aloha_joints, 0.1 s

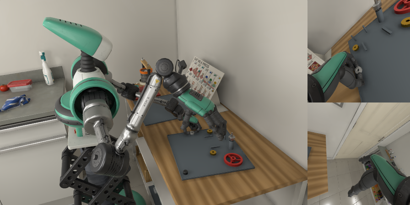R joints 2 73 56 110 58 -115 29, 334 -561 395, -1 0 -100, 77 -64 0, 96, tips 15 -12 123, 21 106 124, 4 106 125, -13 107 122, -28 104 102. L joints 51 16 -68 88 16 -74 60, 527 -33 3, 0 0 -100, -99 10 0, 10, tips 17 -29 107, 18 -64 108, 6 -44 74, -10 -40 66, -21 -39 59. Torso joints 268. Base. Camera 50 -1147 816, 21 87 -44, 96 -27 -8
[0.898, 0.278, -1.189, 1.544, 0.279, -1.290, 1.049, 0.10, 0.017, -0.029, 0.107, 0.018, -0.064, 0.108, 0.006, -0.044, 0.074, -0.010, -0.040, 0.066, -0.021, -0.039, 0.059, 0.034, 1.276, 0.983, 1.915, 1.015, -2.009, 0.505, 1.00, 0.015, -0.012, 0.123, 0.021, 0.106, 0.124, 0.004, 0.106, 0.125, -0.013, 0.107, 0.122, -0.028, 0.104, 0.102, 0.268, 0.000, 0.000, 0.000]

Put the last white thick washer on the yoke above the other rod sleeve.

[0.895, 0.277, -1.192, 1.539, 0.280, -1.288, 1.048, 0.12, 0.017, -0.027, 0.105, 0.019, -0.061, 0.106, 0.006, -0.044, 0.072, -0.010, -0.040, 0.064, -0.021, -0.039, 0.058, 0.035, 1.277, 0.983, 1.914, 1.015, -2.008, 0.505, 1.00, 0.015, -0.012, 0.123, 0.021, 0.106, 0.124, 0.004, 0.106, 0.125, -0.013, 0.107, 0.122, -0.028, 0.104, 0.102, 0.267, 0.000, 0.000, 0.000]
